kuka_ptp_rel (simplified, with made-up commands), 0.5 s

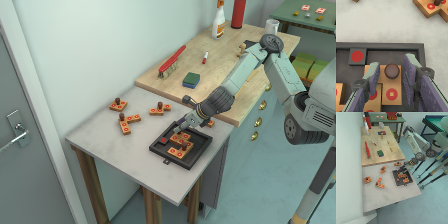R joints 40 108 -80 141 -109 83 95, 614 199 48, 59 13 -79, 21 -98 0, 34. Torso joints 618. Base. Camera 40 833 830, 55 -54 -64, -70 -71 0

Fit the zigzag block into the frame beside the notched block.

PTP_REL {A1 6.26, A2 -2.38, A3 3.19, A4 -5.13, A5 3.44, A6 -5.30, A7 -17.22}
GRIP(38.7)
